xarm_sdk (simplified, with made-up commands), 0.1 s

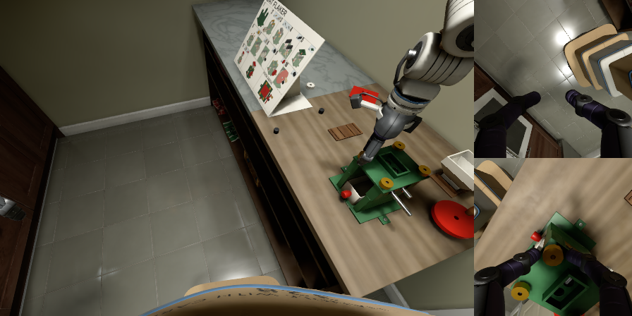R 365 -353 161, 0 0 -100, 73 -69 0, 30, tips 0 -23 146, 0 23 147. L 270 334 256, 0 0 -100, -41 -91 0, 30, tips 0 24 146, 0 -23 146. Base. Camera 89 -9 572, 59 -7 -80, -13 -99 0
right.set_servo_cartesian([365.3, -352.9, 161.2, 179.8, 0.0, 46.5])
right.set_gripper_position(203)
right.move_thumb(0.0, -23.4, 145.7)
right.move_index(0.0, 23.3, 146.8)
left.set_servo_cartesian([270.4, 333.7, 255.5, 179.9, -0.2, -24.5])
left.set_gripper_position(202)
left.move_thumb(0.0, 23.6, 146.3)
left.move_index(0.0, -23.0, 146.4)
base.move(0.0, 0.0, 0.0)

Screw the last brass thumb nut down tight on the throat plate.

right.set_servo_cartesian([365.2, -352.9, 161.2, 180.3, 0.3, 46.0])
right.set_gripper_position(162)
right.move_thumb(0.0, -19.4, 146.7)
right.move_index(0.0, 17.3, 146.8)
left.set_servo_cartesian([270.5, 333.7, 255.5, 179.9, -0.3, -24.5])
left.set_gripper_position(200)
left.move_index(0.0, -23.1, 146.4)
